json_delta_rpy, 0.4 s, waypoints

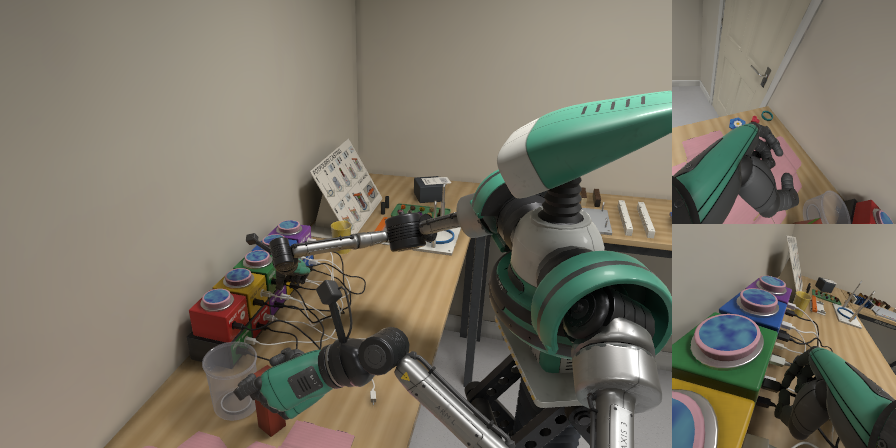R 586 -402 101, 30 -17 -94, -48 -88 0, 0, tips 17 38 106, 19 54 107, 6 44 65, -10 42 58, -22 41 52. L 547 234 352, 50 -73 -47, -76 -63 18, 15, tips 17 -26 106, 17 -68 107, 6 -44 74, -10 -40 66, -21 -39 60. Base. Camera 415 858 895, 1 -90 -43, -100 1 -4

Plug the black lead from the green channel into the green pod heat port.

{"right": {"position": {"x": -22.4, "y": 12.2, "z": 33.5}, "rotation": {"roll": -0.3, "pitch": -0.7, "yaw": 6.3}, "grip": 0.07, "thumb": {"thumb_x": 1.0, "thumb_y": -5.9, "thumb_z": 1.0}, "index": {"index_x": -1.6, "index_y": 8.1, "index_z": 0.3}, "middle": {"middle_x": 0.0, "middle_y": -0.5, "middle_z": 7.8}, "ring": {"ring_x": 0.0, "ring_y": -1.5, "ring_z": 8.0}, "little": {"little_x": 0.4, "little_y": -1.2, "little_z": 6.4}}, "left": {"position": {"x": -1.8, "y": 0.7, "z": 0.9}, "rotation": {"roll": -0.1, "pitch": -0.1, "yaw": 0.0}, "grip": 0.15, "thumb": {"thumb_x": -0.1, "thumb_y": 0.2, "thumb_z": 0.0}, "index": {"index_x": 0.0, "index_y": -0.1, "index_z": 0.0}, "middle": {"middle_x": 0.0, "middle_y": -0.1, "middle_z": -0.7}, "ring": {"ring_x": 0.0, "ring_y": 0.0, "ring_z": -0.1}, "little": {"little_x": 0.3, "little_y": 0.0, "little_z": 0.2}}, "base": {"forward": -1.0, "left": 0.3, "turn_left": 0.0}}
